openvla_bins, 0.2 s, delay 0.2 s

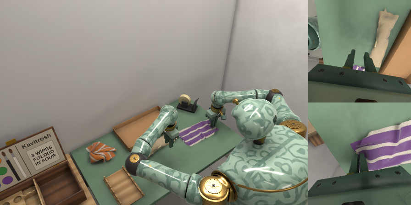R 361 136 1502, -1 78 63, -88 29 -37, 5. L 78 213 1287, 4 77 64, -55 -52 66, 27. Base. Camera 1087, -4 -77 -64

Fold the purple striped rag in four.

128 128 128 128 128 128 4 128 128 128 128 128 128 63 128 128 128
